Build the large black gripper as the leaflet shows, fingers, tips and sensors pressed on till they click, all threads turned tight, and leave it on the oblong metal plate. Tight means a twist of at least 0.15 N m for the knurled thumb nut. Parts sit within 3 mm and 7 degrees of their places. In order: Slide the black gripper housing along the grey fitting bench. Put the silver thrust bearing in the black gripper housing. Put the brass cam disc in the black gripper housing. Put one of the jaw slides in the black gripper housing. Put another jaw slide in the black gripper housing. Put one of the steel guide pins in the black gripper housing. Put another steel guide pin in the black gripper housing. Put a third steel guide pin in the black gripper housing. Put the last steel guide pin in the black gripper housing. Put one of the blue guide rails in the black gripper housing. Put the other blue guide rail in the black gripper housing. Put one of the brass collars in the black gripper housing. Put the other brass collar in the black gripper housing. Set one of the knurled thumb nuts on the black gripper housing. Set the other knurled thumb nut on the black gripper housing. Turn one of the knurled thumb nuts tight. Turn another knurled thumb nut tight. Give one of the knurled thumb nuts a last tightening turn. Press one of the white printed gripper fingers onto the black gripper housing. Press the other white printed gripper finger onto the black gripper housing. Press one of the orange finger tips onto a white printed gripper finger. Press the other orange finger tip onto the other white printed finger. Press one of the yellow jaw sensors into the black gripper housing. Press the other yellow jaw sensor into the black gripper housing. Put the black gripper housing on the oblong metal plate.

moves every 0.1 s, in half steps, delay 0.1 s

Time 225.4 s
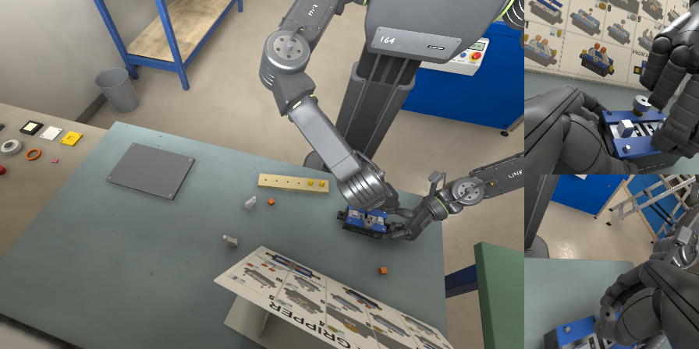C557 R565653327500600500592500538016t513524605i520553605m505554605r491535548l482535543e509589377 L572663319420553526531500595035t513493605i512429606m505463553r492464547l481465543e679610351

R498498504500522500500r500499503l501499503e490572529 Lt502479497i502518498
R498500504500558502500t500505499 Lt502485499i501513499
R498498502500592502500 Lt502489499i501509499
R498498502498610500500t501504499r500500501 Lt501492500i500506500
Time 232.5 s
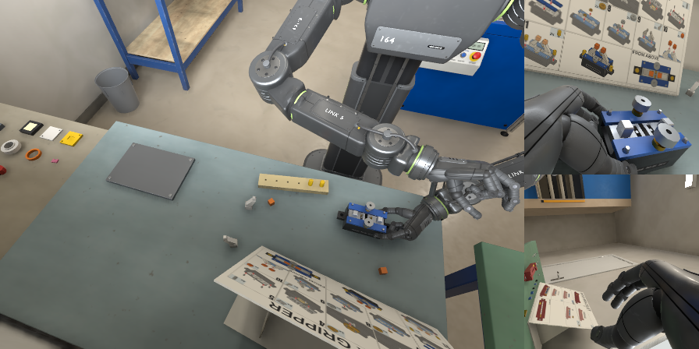C557 R591610297534546418579439498030t513518605i520561606m505561605r492533555l482533550e504601385 L572663319419553526531500595035t512493605i512428605m505463553r492464547l481465543e679610351

R389656465535548592500e497464486
R390656501550528594500e501458482
R400642530559510590500e502452480
R416614549566494575500e508454477
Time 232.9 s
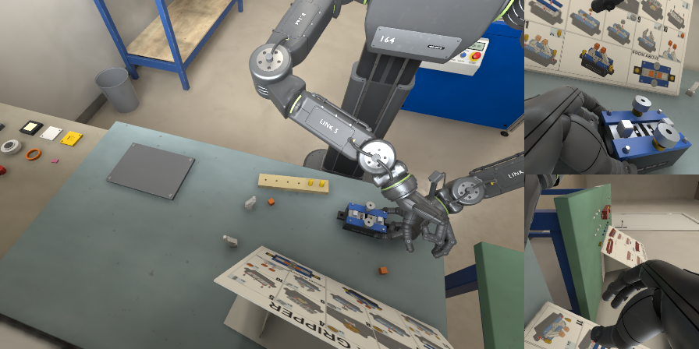C557 R571637294486569429595489471030t513518605i520561606m505561605r492533555l482533550e503595383 L572663319419553526531500595035t512493605i512428605m505463553r492464547l481465543e679610351

R433586561569484559500e512452475
R451556568570476543500e516452475
R467530571566472527500e516452477
R481508570563468513500e516452479
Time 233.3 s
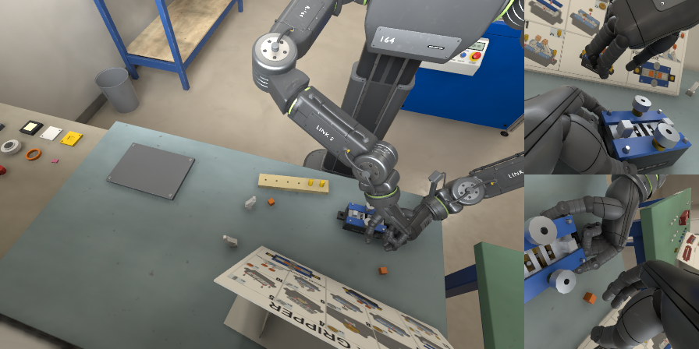C557 R561650305470585456595526486030t513518605i520561606m505561605r492533555l482533550e505587380 L572663319419553526531500595035t512493605i512428605m505463553r492464547l481465543e679610351

R493494567558466503500e517458483
R501482564552466496500e517460483
R505472560547466488500e515462487
R508466556541466485500i500497499e515466487 Lt500478497i502519498
